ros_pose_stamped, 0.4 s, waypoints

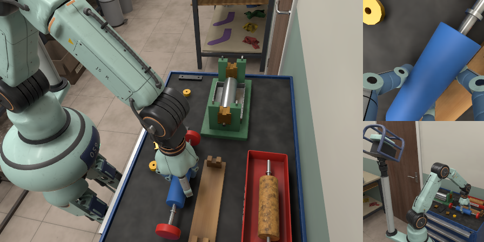R 450 -202 990, 0 0 -100, 99 -16 0, 45, tips 0 -22 149, 25 24 151, -25 25 151. Base. Camera 542 -523 1572, -13 67 -74, 99 6 -12
pose: {position: {x: 0.4505, y: -0.2024, z: 0.9897}, orientation: {x: 0.762, y: 0.647, z: 0.000, w: 0.001}}
gripper: {position: 0.0452}
thumb: {thumb_x: 0.0000, thumb_y: -0.0223, thumb_z: 0.1490}
index: {index_x: 0.0252, index_y: 0.0240, index_z: 0.1509}
middle: {middle_x: -0.0245, middle_y: 0.0246, middle_z: 0.1506}
base: {forward: 0.0000, left: 0.0000, turn_left: 0.000}

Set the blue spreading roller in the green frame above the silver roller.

pose: {position: {x: 0.4554, y: -0.1918, z: 1.0656}, orientation: {x: 0.762, y: 0.647, z: 0.000, w: 0.001}}
gripper: {position: 0.0299}
thumb: {thumb_x: 0.0000, thumb_y: 0.0123, thumb_z: 0.1295}
index: {index_x: 0.0178, index_y: 0.0036, index_z: 0.1474}
middle: {middle_x: -0.0167, middle_y: 0.0044, middle_z: 0.1472}
base: {forward: -0.0001, left: -0.0001, turn_left: 0.000}
